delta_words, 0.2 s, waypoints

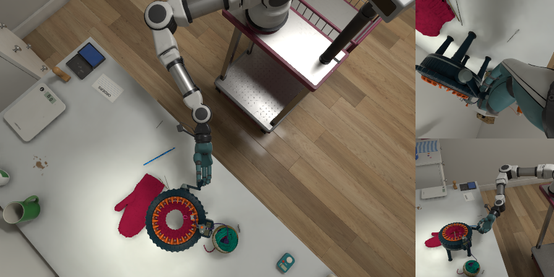R -30 896 23, -2 -43 -90, 10 90 -43, 17, tips 15 32 124, 21 64 125, 4 64 125, -12 58 122. Camera 1047, 0 98 19, 100 0 0

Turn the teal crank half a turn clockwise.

R right 1 away 6 open 10t500492500i500507500m500508500r500509500
